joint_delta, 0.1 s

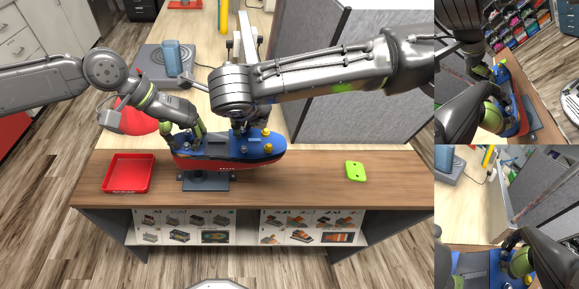R joints 107 19 -106 111 67 -95 121, 474 -62 1006, 4 -2 -100, 87 -50 4, 24, tips 15 27 124, 24 67 125, 6 67 125, -10 40 66, -21 39 59. L joints 94 47 -93 109 111 -54 -29, 424 77 1006, -1 -4 -100, -9 99 -4, 24, tips 15 -27 124, 24 -66 126, 6 -66 125, -10 -41 66, -21 -39 59. Torso joints 428. Base. Head 0 50. Camera 101 2 1392, 64 0 -77, 0 -100 0

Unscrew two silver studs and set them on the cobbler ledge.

R499499500496503500496501t500500500i499500500m500499500l500500500 L492501509501497497495501t500500500i500500500m500500500l500500500 B500500500
